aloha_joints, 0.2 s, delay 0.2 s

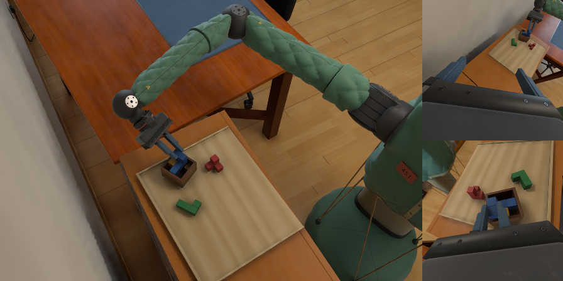R joints -45 98 49 93 -30 95 -90, 628 -576 86, -18 79 -58, 98 22 0, 20. L joints 79 28 -37 106 -89 83 0, 747 4 311, 26 -78 -57, -95 -30 -2, 110. Torso joints 528. Camera 979 -54 1216, -35 -37 -86, -72 69 0
[1.375, 0.491, -0.647, 1.843, -1.560, 1.450, -0.005, 1.00, -0.779, 1.703, 0.849, 1.622, -0.526, 1.660, -1.564, 0.18, 0.528]

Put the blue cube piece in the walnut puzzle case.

[1.375, 0.491, -0.647, 1.843, -1.560, 1.450, -0.005, 1.00, -0.783, 1.699, 0.843, 1.625, -0.530, 1.654, -1.573, 0.00, 0.528]
